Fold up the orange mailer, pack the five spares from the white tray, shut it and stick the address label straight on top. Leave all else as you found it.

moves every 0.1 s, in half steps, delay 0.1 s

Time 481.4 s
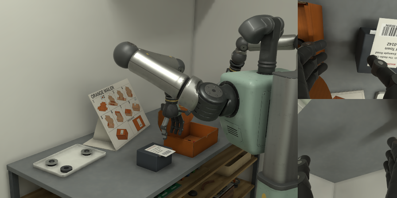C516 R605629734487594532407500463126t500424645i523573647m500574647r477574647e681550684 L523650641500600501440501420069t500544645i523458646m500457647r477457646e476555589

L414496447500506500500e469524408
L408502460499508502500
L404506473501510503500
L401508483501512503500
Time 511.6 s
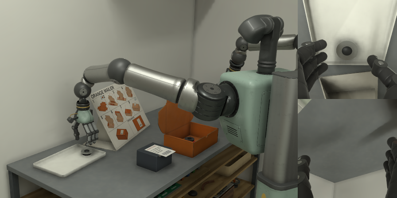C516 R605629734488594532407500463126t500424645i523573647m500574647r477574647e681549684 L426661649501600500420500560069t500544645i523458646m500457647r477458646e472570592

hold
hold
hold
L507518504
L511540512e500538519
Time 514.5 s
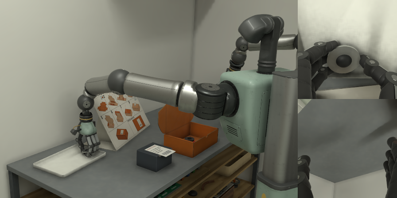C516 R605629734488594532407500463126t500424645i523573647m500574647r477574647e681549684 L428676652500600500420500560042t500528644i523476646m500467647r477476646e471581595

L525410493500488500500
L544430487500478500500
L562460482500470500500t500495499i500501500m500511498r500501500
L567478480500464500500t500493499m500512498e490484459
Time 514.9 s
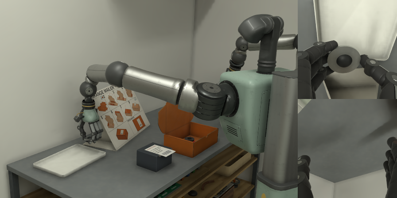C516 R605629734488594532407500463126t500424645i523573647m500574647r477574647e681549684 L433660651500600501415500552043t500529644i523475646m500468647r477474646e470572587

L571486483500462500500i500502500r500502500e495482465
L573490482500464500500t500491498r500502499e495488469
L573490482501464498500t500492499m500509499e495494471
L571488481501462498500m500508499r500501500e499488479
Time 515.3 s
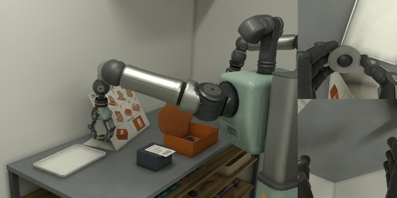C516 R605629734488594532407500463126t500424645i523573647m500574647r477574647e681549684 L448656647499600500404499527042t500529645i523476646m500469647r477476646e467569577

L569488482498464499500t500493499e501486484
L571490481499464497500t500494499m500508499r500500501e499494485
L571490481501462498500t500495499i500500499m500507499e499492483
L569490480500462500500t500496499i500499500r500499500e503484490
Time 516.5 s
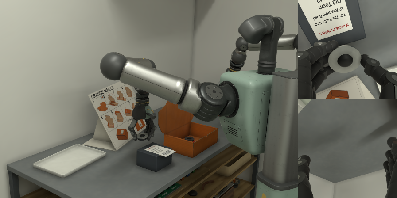C516 R605629734488594532407500463126t500424645i523573647m500574647r477574647e681550684 L494651635499600500416500446043t500530645i523476646m500469647r477475646e468561568

L583492491500464500500m500506499r500499500e511486537
L594496503500468500500t500496499e518480556
L600500515501472498500i500500499e527478574
L598504529501482498500e536480589
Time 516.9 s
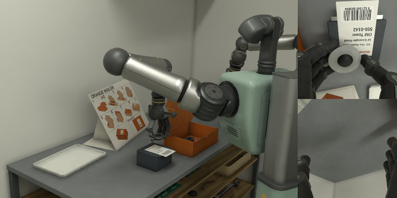C516 R605629734488594532407500463126t500424645i523573647m500574647r477574647e681549684 L512650633499600500433500426043t500530645i523476646m500469647r477475646e471558576

L594508541500490500500m500508498e545486601
L590512552t500494499r500501500e551494603
L586514559i500501501e557498598
L577512567t500493498i500501500e559502591
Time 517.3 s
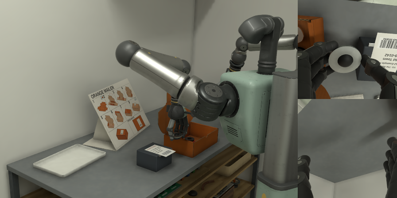C516 R605629734488594532407500463126t500424645i523573647m500574647r477574647e681550684 L533652642499600500440499420043t500530645i523476645m500469647r477475646e481554597

L571512573m500508498e563508585
L565512580t500493499e565512578
L558512582e566512570
L555512583e568514564
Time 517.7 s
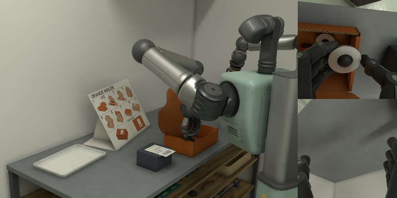C516 R605629734488594532407500463126t500424645i523573647m500574647r477574647e681549684 L549655658500600499440499420043t500530645i523476646m500469647r477476646e495555617

L555512583e571516559
L556512581t500495499m500507499e575518554
L551510575
L540506559r500499500
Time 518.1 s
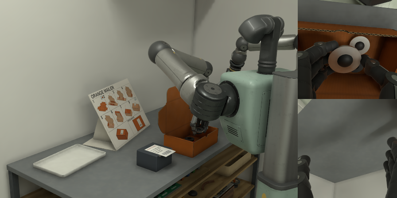C516 R605629735488594532407500463126t500424645i523573647m500574647r477574647e681549684 L562658677500600499440499420043t500530645i523476646m500469647r477476646e512558630

L527504540t500496499
L513500519i500500501m500507499
L503498503
Lt500495499m500508498
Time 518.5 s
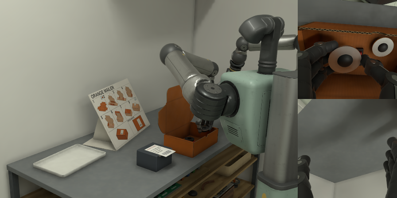C516 R606629735487594532407500463126t500424645i523573647m500574647r477574647e681549684 L569660687500600499440499420043t500530645i523476646m500469647r477475646e522561636

hold
L499498497502500501500t500496499i500501499m500507499
hold
L499508497
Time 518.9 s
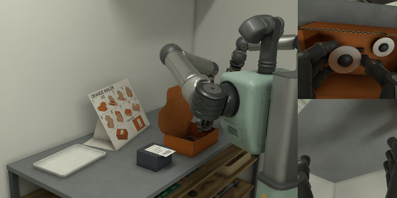C516 R605629734487594532407500463126t500424645i523573647m500574647r477574647e681549684 L569660687500600500440500420043t500530645i523476647m500469647r477475646e522561636

L496526499
L496542501t500495499m500508499
L498552499t500494499m500508498r500501500
L499550497e507528511
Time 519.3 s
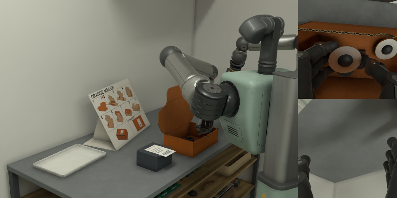C516 R605629734487594532407500463126t500424645i523573647m500574647r477574647e681549684 L569665688500600500440500420043t500530645i523477646m500469647r477475646e522565637

L499542497
L499528497t500497499m500504499
L499516496t500501500m500500501r500499500
L499504497i500499500
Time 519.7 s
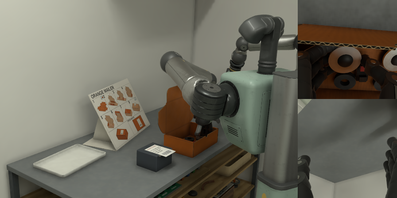C516 R606629735487594532407500463126t500424645i523573647m500574647r477574647e681549684 L569675688500600500440500420043t500530645i523477646m500469647r477476646e522570639

L499500497t500501500m500499500r500498500
L499500497t500501500i500498500r500498500
Lt500501500i500498500m500499499r500498500
Lt500505500i500494500m500495500r500494500
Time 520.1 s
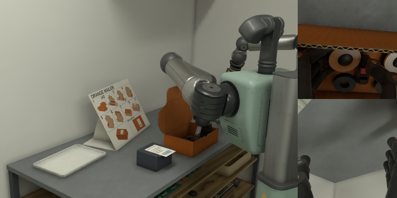C516 R605629735487594532407500463126t500424645i523573647m500574647r477574647e681549684 L569676688500600500440500420047t500532645i523475646m500467647r477474646e522571639

Lt500508499i500489500m500491499r500490500
Lt500508500i500488501m500491500r500489501
Lm500495500r500492501
Lr500496500
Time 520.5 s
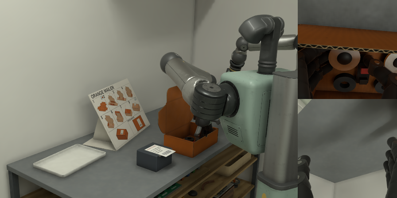C516 R605629735487594532407500463126t500424645i523573647m500574647r477574647e681549684 L569676688500600500440500420060t500538645i523466646m500460647r477465647e522571639

L497498495t500501500i500498500m500501500
Lm500502500
Lm500503500
hold
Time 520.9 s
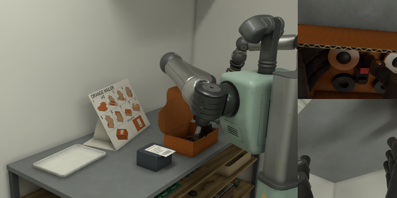C516 R605629734487594532407500463126t500424645i523573647m500574647r477574647e681549684 L568676688500600500440500420063t500540645i523461647m500459647r477461647e522571639

hold
R502496501t500504500i500497500m500496500r500497500 L499478497
R503494505t500507500i500493500m500493500r500493500 L499454497
R504492508t500510500i500491500m500490500r500491500 L499430496
R506492508t500510499i500490499m500490499r500490499 L498416493t500498500i500502500m500502500r500502500
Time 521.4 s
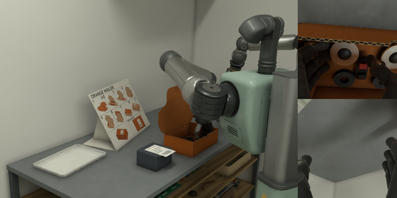C516 R606629735487594532407500463124t500428645i523570647m500570647r477570647e681549684 L568671688500600500440500420062t500540645i523461647m500461647r477461647e521568638

R509490511t500509499i500490499m500490499r500490499 L485414481501500503500t500495500i500505500m500505500r500505500e487444475
R508490513t500507500i500490500m500490500r500490500 L473420466504500506500t500491500i500509500m500508500r500509500e477442467
R508488515t500506500i500490500m500490500r500490500 L463430450506500508500t500489500i500511500m500510500r500511500e463446459
R508488515t500506500i500489500m500489500r500489500 L455440439507500511500t500488500i500511500m500511500r500511500e460448454
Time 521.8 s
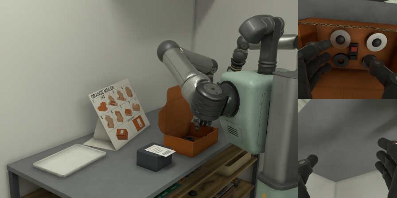C516 R608627739487594531407500463100t500439645i523557646m500557646r477557647e682549683 L565654684498600502440500420054t500537645i523465647m500465647r477465647e517556632

R508488515t500507500i500489500m500489500r500489500 L449444435507500511500t500497500i500502500m500502500r500501500e470436444
R506490513t500508500i500488500m500489500r500489500 L453446438507500511500t500490498i500505499m500505499r500505499e475438441
R507492511t500509500i500488500m500488500r500488500 L455446439507500511500t500497500i500503500m500503500r500503500e472450443
R506492508t500510500i500488500m500488500r500488500 L458450442505500510500t500498500i500501500m500501500r500501500e479452443
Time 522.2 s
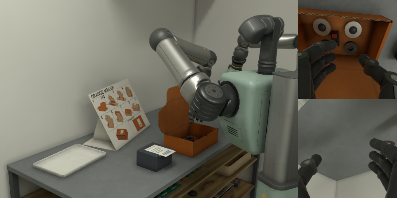C516 R609625742487594532407500463080t500446645i523544647m500544647r477544647e682549683 L555641671490599509440501420037t500528645i523474647m500473647r477473647e510542620

R504492508500498500500t500510500i500489500m500488500r500488500 L467462454504500508500t500492498i500505499m500505499r500504499e491452449
R503494505t500510500i500489500m500488500r500488500 L477474467503500505500t500499500i500502500m500501500r500501500e497468465
Rt500510500i500489500m500489500r500489500 L487486483t500498500m500501500r500501500
Rt500510500i500495500m500495500r500495500 Lt500502501m500501501r500501501
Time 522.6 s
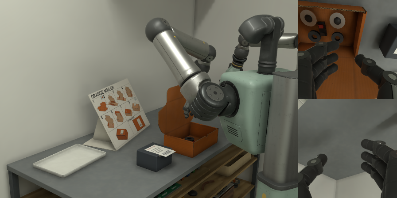C516 R611624744487594531408500462055t500457645i523530647m500530647r477530647e682549683 L547633661484598513440501420027t500522644i523478646m500477646r477477646e506533608

Rt500511500i500496500m500496500r500496500
Rt500511500 Lr500501500
Ri500499500m500499500r500499500 Lm500501500
Rt500504499i500497500m500497500r500497500
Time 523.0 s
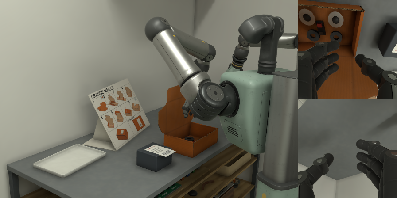C516 R611625745487594531408500462037t500468646i523523647m500523647r477523647e682549683 L547632661484598512440500420028t500523645i523478647m500478647r477478647e506533608

R499496496t500502499i500499500m500499500r500499500
R497496495t500505500 L499498497
Rt500505499i500499499m500499499r500498499
Rt500501500i500501500m500501500r500501500
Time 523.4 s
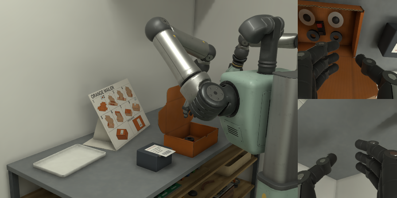C516 R610624744487594531408500462031t500473645i523522647m500521647r477521647e682549683 L547632661484598512440500420027t500523645i523478647m500478647r477478647e506533608

Rt500501500i500500501m500501500r500501500
Rt500501500i500501500
B498498503
B494493512
B487486526
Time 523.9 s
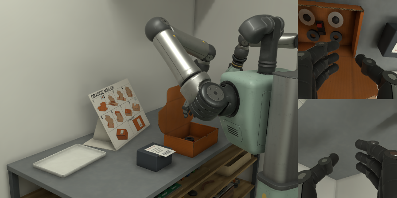C516 R610624744487594531408500461028t500476645i523522646m500522646r477522646e682549683 L547632661484598512440500420027t500523645i523478647m500478647r477478647e506533607

B481479539
B475472551
B471467559
B468462566
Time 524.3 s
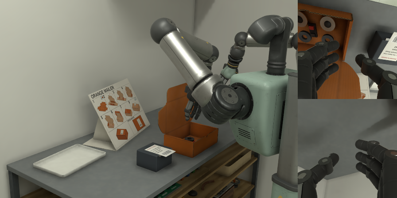C516 R601624740484594530413500451028t500476645i523522646m500522646r477522646e680549687 L548632650483598510449500414027t500523645i523478647m500478647r477478647e514532592

B466460572
B466459573
B466459573
B468461569
